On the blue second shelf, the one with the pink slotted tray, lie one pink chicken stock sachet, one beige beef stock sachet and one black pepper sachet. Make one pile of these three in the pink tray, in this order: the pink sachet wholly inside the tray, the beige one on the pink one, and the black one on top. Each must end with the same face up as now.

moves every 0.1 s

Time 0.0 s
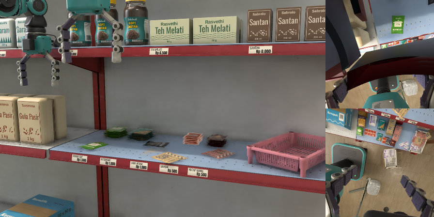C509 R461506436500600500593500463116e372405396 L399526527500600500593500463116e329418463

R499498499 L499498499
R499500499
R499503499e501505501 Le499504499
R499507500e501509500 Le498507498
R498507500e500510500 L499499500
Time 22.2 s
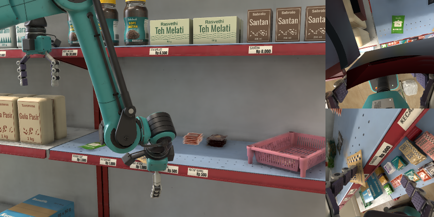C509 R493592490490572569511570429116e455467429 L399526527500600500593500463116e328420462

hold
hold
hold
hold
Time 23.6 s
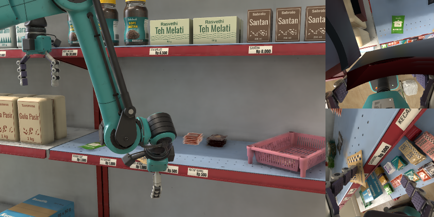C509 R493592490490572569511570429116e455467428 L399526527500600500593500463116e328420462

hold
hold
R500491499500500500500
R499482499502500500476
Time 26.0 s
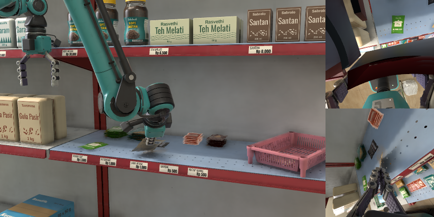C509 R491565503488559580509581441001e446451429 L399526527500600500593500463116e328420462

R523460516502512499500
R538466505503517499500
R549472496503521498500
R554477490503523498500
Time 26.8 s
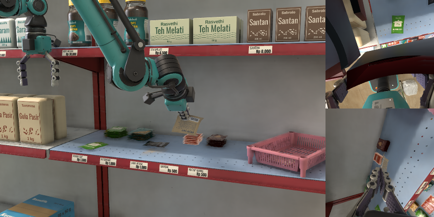C509 R521547503525555579486583447001e441441425 L399526527500600500593500463116e328420462

R556484488503524498500
R557486488502524498500
R557489488502524498500
R557492489502525498500
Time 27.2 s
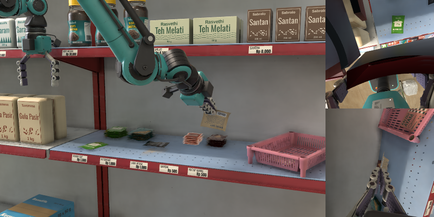C509 R540543499547553571473585454001e442442425 L399526527500600500593500463116e328420462

R556495489503525498500
R556498490503525497500
R556500490503524497500
R557501490502524498500
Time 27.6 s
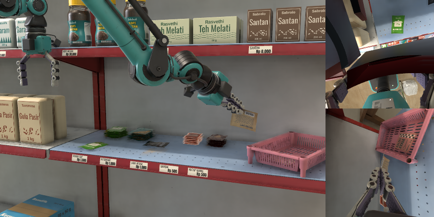C509 R559542495566550556464587466001e445448428 L399526527500600500593500463116e328420462

R557502490502524498500
R557502490502524498500
R556502490503524498500
R554502491503523498500
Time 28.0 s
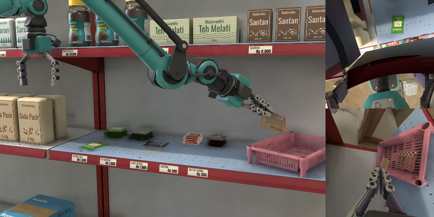C509 R579544492579548538457588478001e449458431 L399526527500600500593500463116e328420462

R546502492502520498500
R535501493501516498500
R520499495501510498500
hold
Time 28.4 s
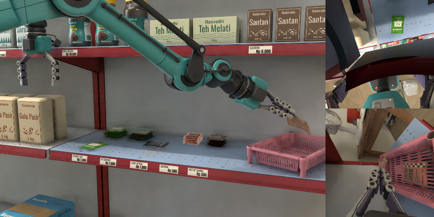C509 R593545489586546522456589488001e453469435 L399526527500600500593500463116e328420462

R502498498
hold
hold
hold
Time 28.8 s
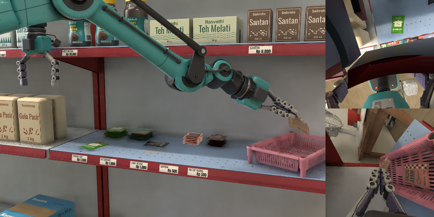C509 R593545489587545521456589489001e453470435 L399526527500600500593500463116e328420462

hold
hold
hold
hold
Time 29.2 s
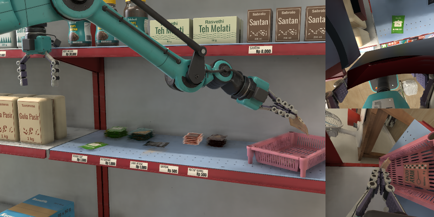C509 R593545489587545521456589489001e453470435 L399526527500600500593500463116e328420462

hold
hold
hold
hold
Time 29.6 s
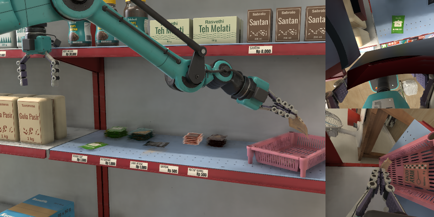C509 R593545489587545521456589489001e453470435 L399526527500600500593500463116e328420462

hold
R499509500500499500500
R500520501500498500500
R500530501
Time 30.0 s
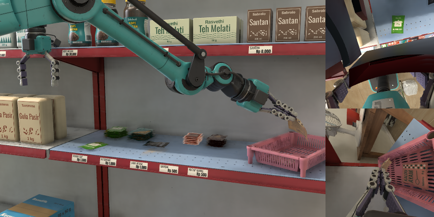C509 R593548489586545522456589489001e454472435 L399526527500600500593500463116e328420462

R499531501500497501500
R493524499499498505500
R487515497497499510500
R482510495496499514500
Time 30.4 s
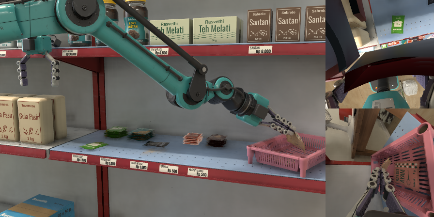C509 R592557489584549523453587487001e455477435 L399526527500600500593500463116e328420462

R481508495496500516500
R482510495496500516500
R484511495496500515500
R487510496496500513500
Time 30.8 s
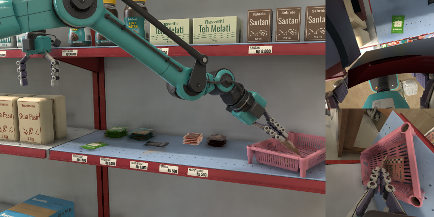C509 R586562488573565521438576483001e454474435 L399526527500600500593500463116e328420462

R490507497497500510530
R494503498498500506500
hold
hold
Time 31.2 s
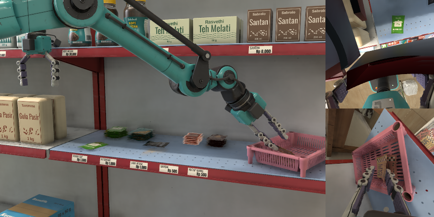C509 R584564487567571519431570481036e454474435 L399526527500600500593500463116e328420462

hold
hold
hold
R490489497501499496500
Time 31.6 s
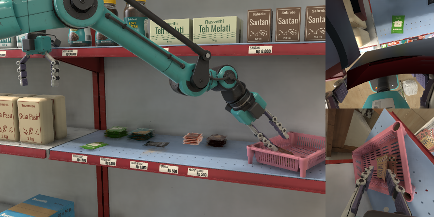C509 R584564487567572519431570481036e454475435 L399526527500600500593500463116e328420462

R479481496502498493500
R466473498503493491500
R458472502503487492507
R458477507501481495500
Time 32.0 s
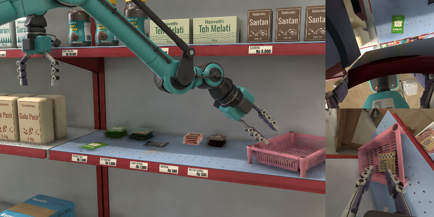C509 R575557487572565525439576478036e450461433 L399526527500600500593500463116e328420462

R460483511500478498511
R463487514500477500500
R464489516500476500504
R465490516499476500500
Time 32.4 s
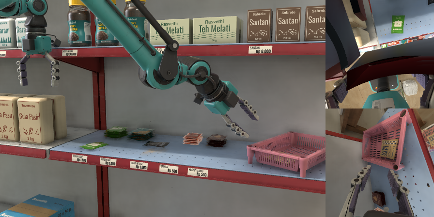C509 R562553491564564543448577464051e446452430 L399526527500600500593500463116e328420462

R465491517499476500504
R464493517499476501500
R464494517500476501503
R463496518500475501500
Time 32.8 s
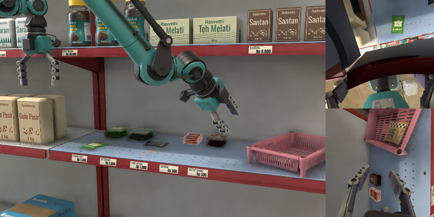C509 R550551497550565558460576450058e445448428 L399526527500600500593500463116e328420462

R463497518500475501504
R462498519499475501500
R462499519499475501504
R461500519499476501500
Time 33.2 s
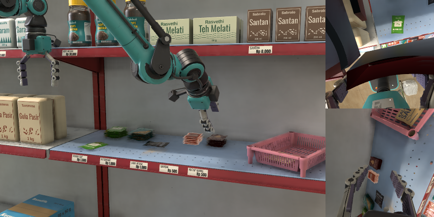C509 R537551504531566569475575439067e444447428 L399526527500600500593500463116e328420462

R461501519500476501504
R460502519500476501500
R460502519500475501509
R459503519499475501500
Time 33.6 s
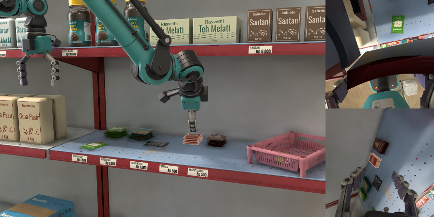C509 R524552510511566574492575434080e444448429 L399526527500600500593500463116e328420462

R459502519499475501500
R459502518499476501500
R460502517500477500500
R465502514500480500500
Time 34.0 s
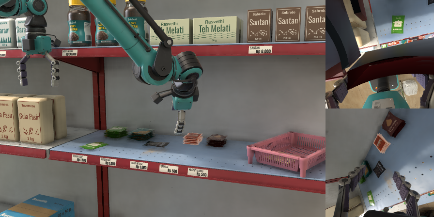C509 R511554517490567574510574434080e444450433 L399526527500600500593500463116e328420462

R472501511500484500500
R483499506
hold
hold
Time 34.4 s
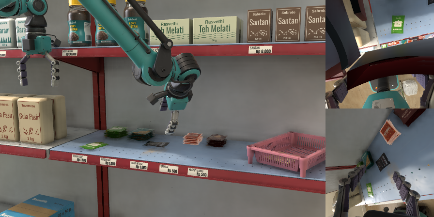C509 R504554520480567571519574436080e444452435 L399526527500600500593500463116e328420462

hold
R499498500
hold
R498505503500499500500
R496516507
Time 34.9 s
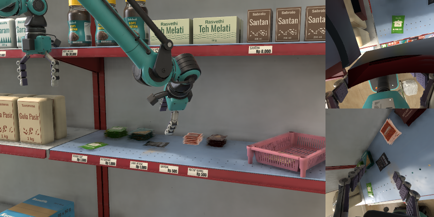C509 R504555521479567571519574436080e444452435 L399526527500600500593500463116e328420462

R492526516500497500500
R488530526500496500500
R484526536500495500500
R481519542500494500500
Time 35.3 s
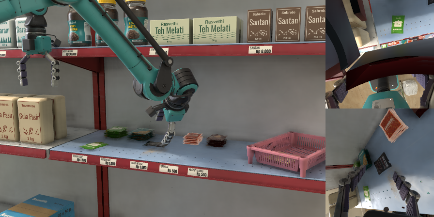C509 R500565530475567570522574437080e446461441 L399526527500600500593500463116e328420462

R479511545500493500500
R479507546500493500500
R482507539500494500500
R487510528
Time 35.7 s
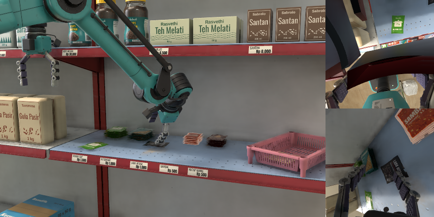C509 R494569545469567568527574439080e444470449 L399526527500600500593500463116e328420462

R492509514
R494506500
R494502489500502499500
R493499479500503499500
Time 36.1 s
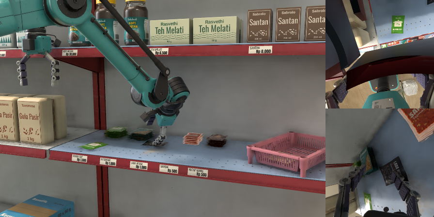C509 R492572545470567568527574439079e444472450 L399526527500600500593500463116e328420462

R492498472500504500500
R491497468500504500500
R491498466499504500500
R491498466499504500500
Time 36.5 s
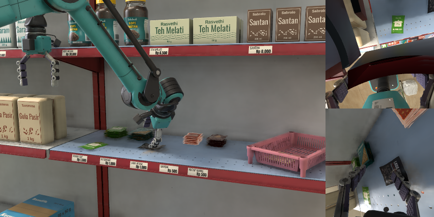C509 R489572535474567569524574437079e444464447 L399526527500600500593500463116e328420462

R491499466499504500500
R491498466499505500500
R491498466499505500500
R490498467499505500500
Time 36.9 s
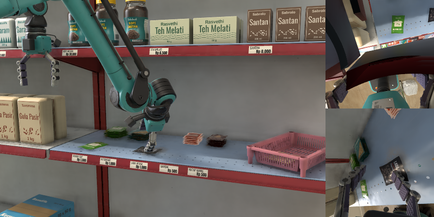C509 R486572523478568570520574435079e443458442 L399526527500600500593500463116e328420462

R490498467499504500500
R491498467499504500500
R491498469499504500500
R493498474
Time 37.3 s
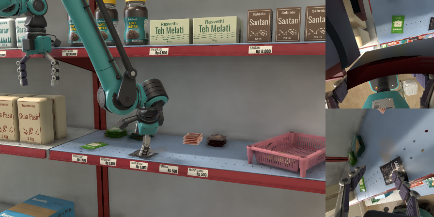C509 R483571512482568571517573434079e443453438 L399526527500600500593500463116e328420462

R494498482500502500500
R497498490
R499494493
R501488491
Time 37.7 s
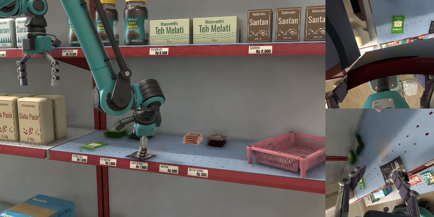C509 R482571508483568571516573434079e443451436 L399526527500600500593500463116e328420462

R504486482499500500500
R507490469498500500500
R509499460498500499500
R510509459498500499500
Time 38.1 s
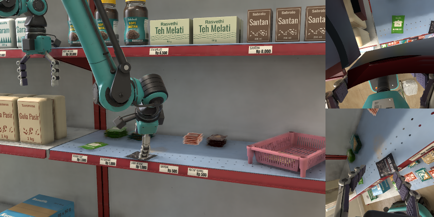C509 R484569498484569570516572433080e444448430 L399526527500600500593500463116e328420462

R508519467498500499500
R505529480497500500500
R502533490
R501532495498500500500
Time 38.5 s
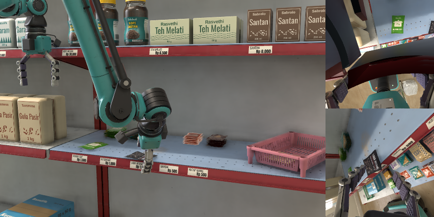C509 R486579491484571568516570431080e449454428 L399526527500600500593500463116e328420462

R500524496
R499513497499500499500
hold
hold
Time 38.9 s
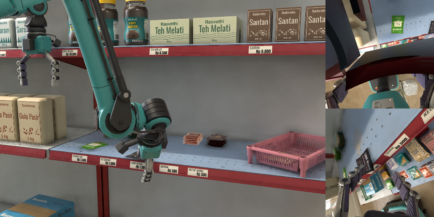C509 R486584490484572568517570430080e451459429 L399526527500600500593500463116e328420462

hold
R498499509497500499500
R497500517494500498500
R496504519494500498500
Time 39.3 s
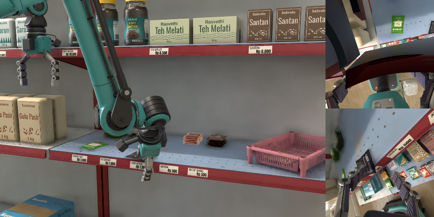C509 R486584494485575565517567427080e450458431 L399526527500600500593500463116e328420462

R497507513496500499500
R500507503500500500500
R503504496504500501500
R506503491508500502500
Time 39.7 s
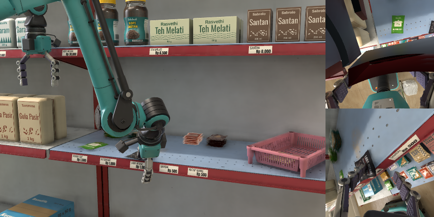C509 R486586495485574566517567428081e450460433 L399526527500600500593500463116e328420462

R507503489509500502500
R506502491507500502500
hold
hold
